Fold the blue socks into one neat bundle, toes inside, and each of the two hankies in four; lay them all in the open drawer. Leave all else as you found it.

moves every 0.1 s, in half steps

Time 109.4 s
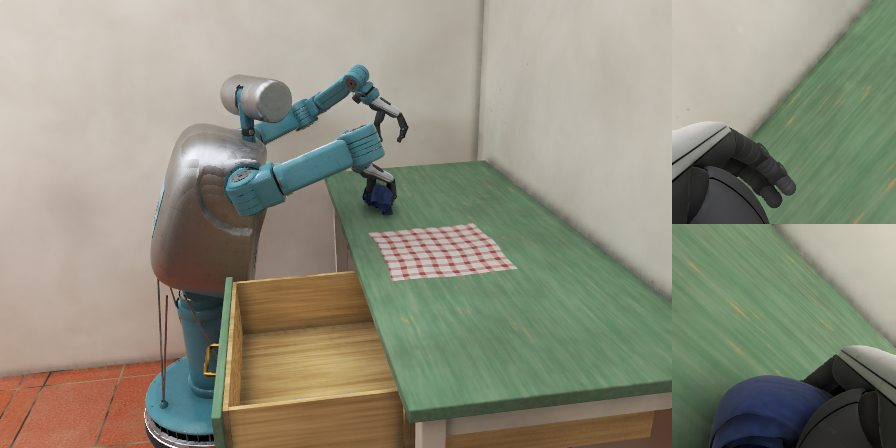C522 R527659685499600500600501509004t516534623i522553625m504554625e511594612 L538620734500600500400500502046t515484624i521423625m504423625e464606775

R500472500m501496498
R500456496i498489496
R501446492t501514496m500496498
R504442480
R506444466
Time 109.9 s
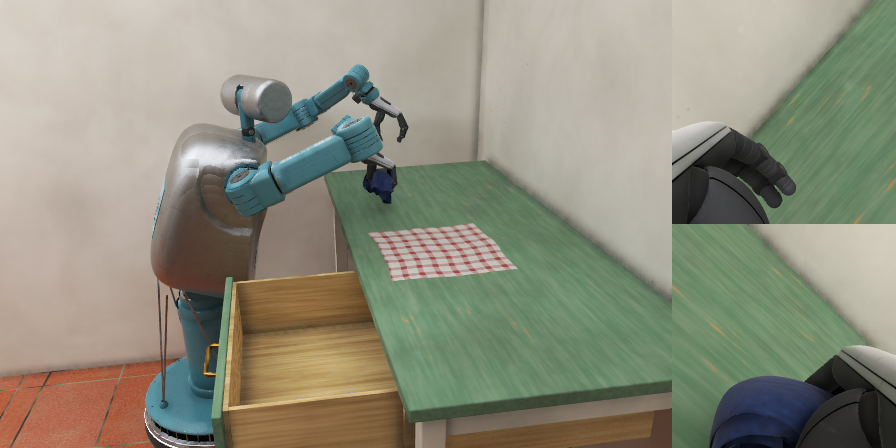C522 R528646682499600500600501509004t516534623i520554625m504554624e510589608 L538620734500600500400500502046t515484624i521423625m504423625e464606775

R510444453t501515495m501496498e486470448
R511446445i500488495
R508458451
R506472464
R504484482
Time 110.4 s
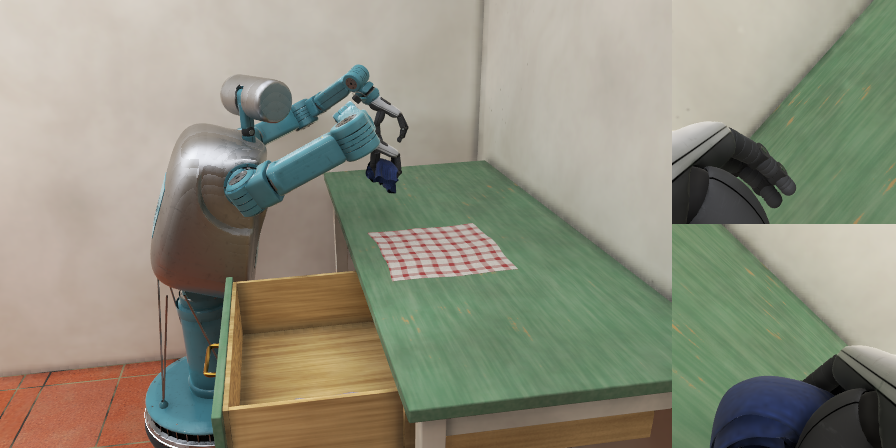C522 R530635671499600500600501509004t516534623i522553625m505554624e507584595 L538620734500600500400500502046t515484624i521423625m504423625e464606775

Ri498489496
hold
R500500500
hold
hold
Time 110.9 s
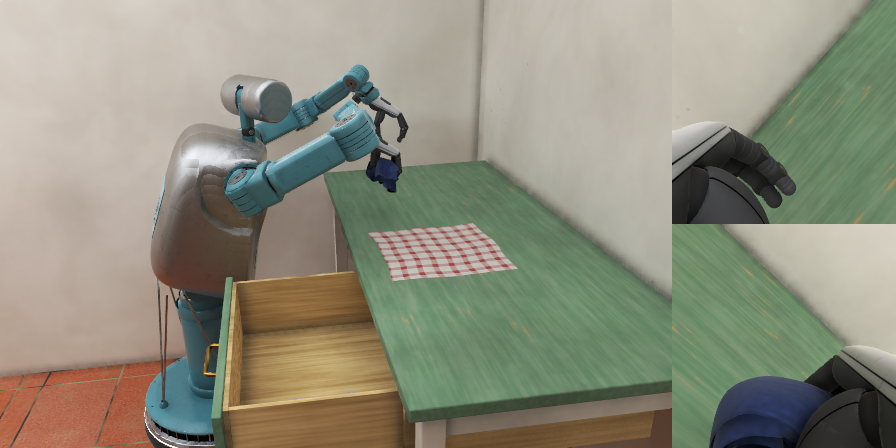C522 R530635670499600500600501509004t516534623i521553625m505554624e506584595 L538620734500600500400500502046t515484624i521423625m504423625e464606775

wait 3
B500500499
B500501497
B501502494
B501502492
B501502491
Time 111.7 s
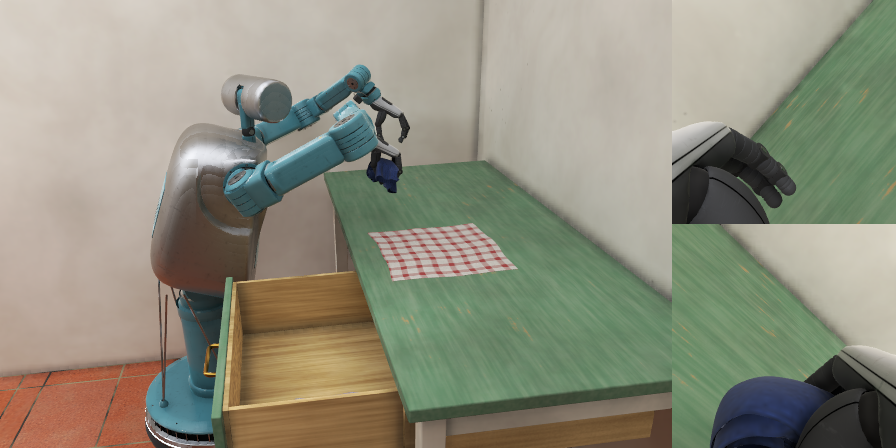C522 R530635669499600500600501507004t516534623i521553625m505554624e506584593 L539620732500600500400500503046t515484624i521423625m504423625e466606775

B501503489
B501504488
B502504486
B502504485
B502504484
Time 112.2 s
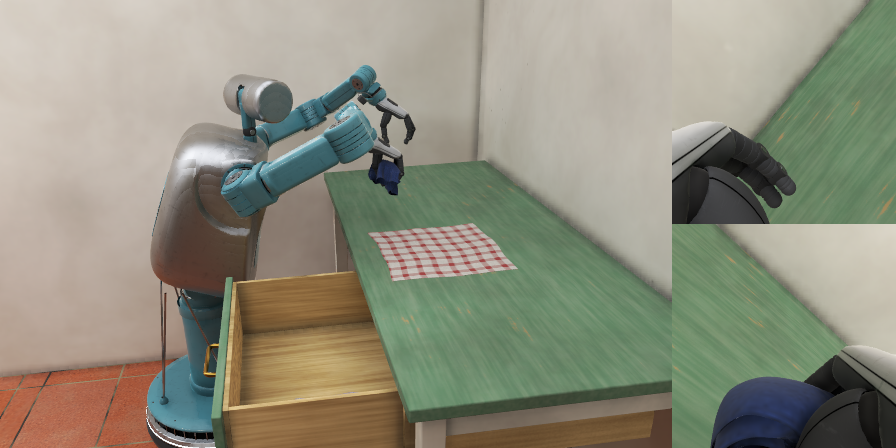C522 R531635664499600500600501502004t515534623i521553625m505554624e503584590 L543620727499600500400500508046t515484624i521423625m504423625e473606773

B501505484
B501505483
B502505483
B502504484
B502504484
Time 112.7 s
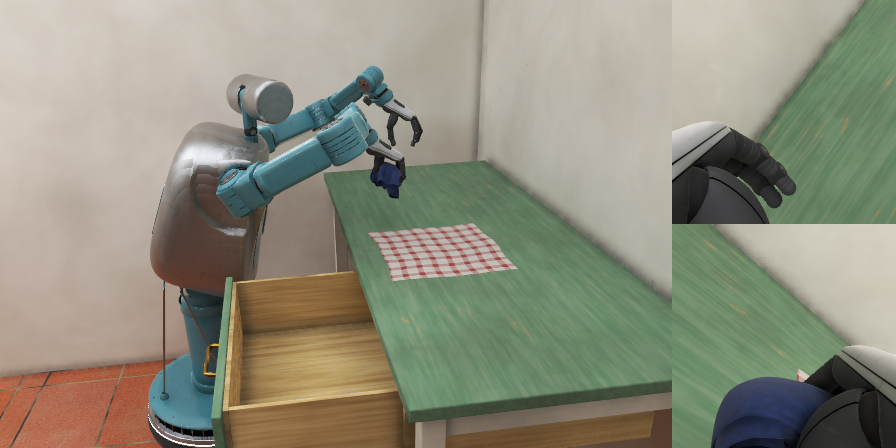C522 R531635658499600500600501497004t515534623i521553625m505554624e499584585 L547620720500600500401500514046t515484624i521423625m504423625e480606770

B502504485
B502504486
B501504487
Rm500495498 B501503488
B501503490
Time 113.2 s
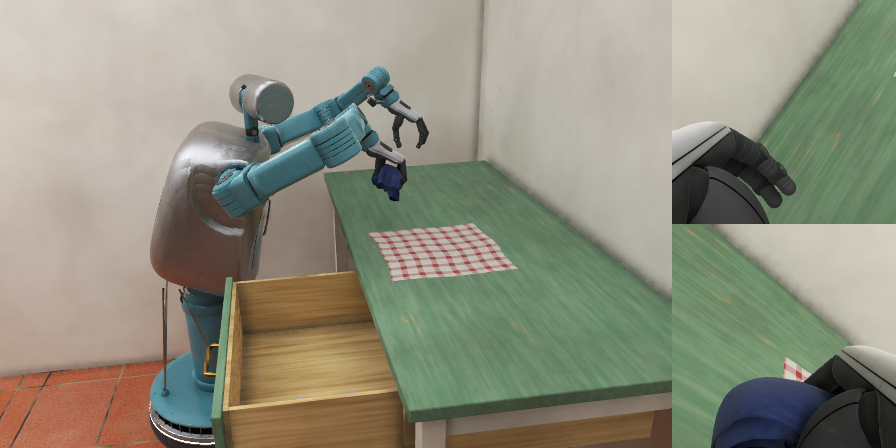C522 R532635653499600500600501491004t515534623i521553625m505554624e495584582 L551620714499600500402499519046t515484624i521423625m504423625e487606767

B501502493
B501502495
B500501496
hold
B500500499
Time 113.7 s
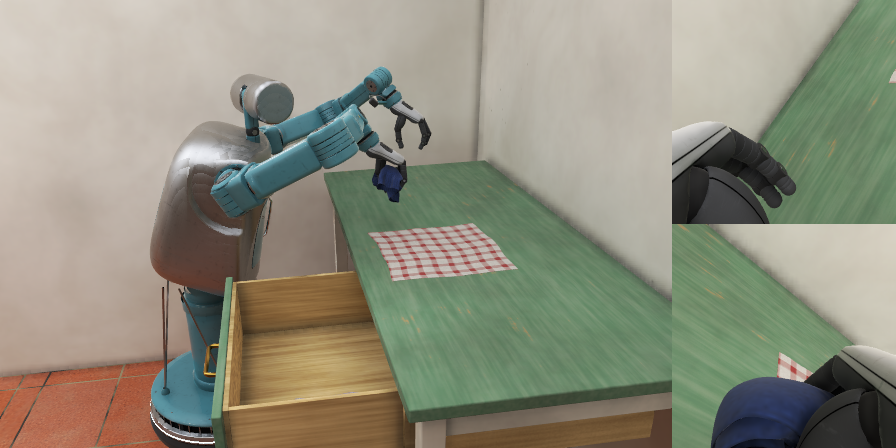C522 R532635650499600500599501489004t515534623i521553625m505554624e494584581 L552620711499600500402500522046t515484624i521423625m504423625e489606766

B501501498
B501502495
B501502493
B501502491
B501503489
